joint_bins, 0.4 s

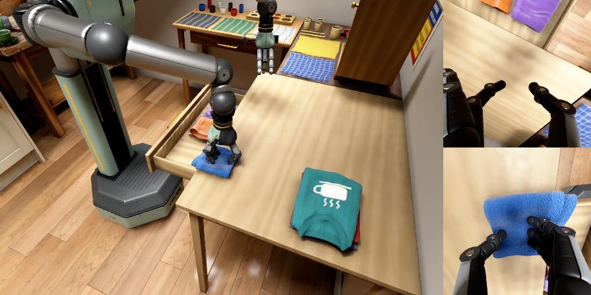R joints 98 19 -122 60 -68 20 -47, 665 -214 832, 0 0 -100, -100 1 0, 36, tips 0 -28 145, 23 25 147, 0 25 147, -23 25 147. L joints 113 34 -125 76 -61 27 65, 662 253 941, 10 -18 -98, -32 92 -20, 40, tips 0 30 145, 23 -101 131, 0 -28 147, -23 -102 129. Torso joints 686. Base. Camera 905 -811 1508, -27 66 -70, 92 38 1

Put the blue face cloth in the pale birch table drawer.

128 128 134 141 127 121 139 78 128 128 128 128 128 128 128 129 128 128 128 128 128 128 128 128 128 128 128 80 128 128 128 128 128 128 128 128 128 128 128 128 128 128 128 128
